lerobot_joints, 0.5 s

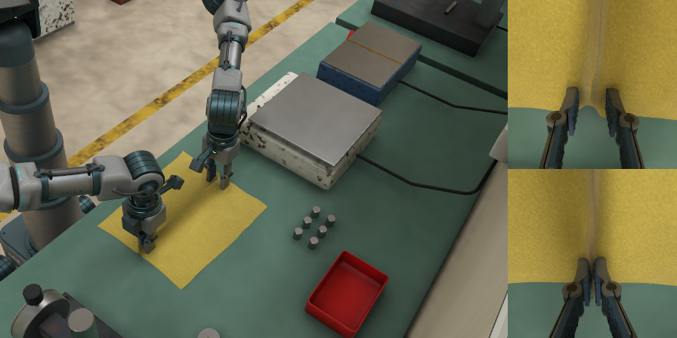R joints 60 23 -89 83 63 -76 -29, 470 -74 16, 0 1 -100, 100 4 0, 3. L joints 58 36 -86 90 63 -75 -32, 466 170 17, 1 0 -100, -100 -3 -1, 28. Torso joints 509. Base. Camera 946 -525 941, -34 61 -72, 81 58 11
{"right_j1.pos": 60.0, "right_j2.pos": 22.6, "right_j3.pos": -88.9, "right_j4.pos": 82.9, "right_j5.pos": 63.1, "right_j6.pos": -76.1, "right_j7.pos": -29.3, "right_grip.pos": 3, "left_j1.pos": 57.9, "left_j2.pos": 35.7, "left_j3.pos": -86.2, "left_j4.pos": 89.6, "left_j5.pos": 63.2, "left_j6.pos": -74.7, "left_j7.pos": -31.6, "left_grip.pos": 29, "t1.pos": 509.0, "forward.pos": 0.0, "left.pos": 0.0, "turn_left.pos": 0.0}

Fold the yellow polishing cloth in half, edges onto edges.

{"right_j1.pos": 59.8, "right_j2.pos": 22.5, "right_j3.pos": -88.9, "right_j4.pos": 82.6, "right_j5.pos": 63.1, "right_j6.pos": -76.0, "right_j7.pos": -29.4, "right_grip.pos": 0, "left_j1.pos": 57.8, "left_j2.pos": 35.7, "left_j3.pos": -86.2, "left_j4.pos": 89.2, "left_j5.pos": 63.3, "left_j6.pos": -74.5, "left_j7.pos": -31.9, "left_grip.pos": 13, "t1.pos": 508.8, "forward.pos": 0.0, "left.pos": 0.0, "turn_left.pos": 0.0}
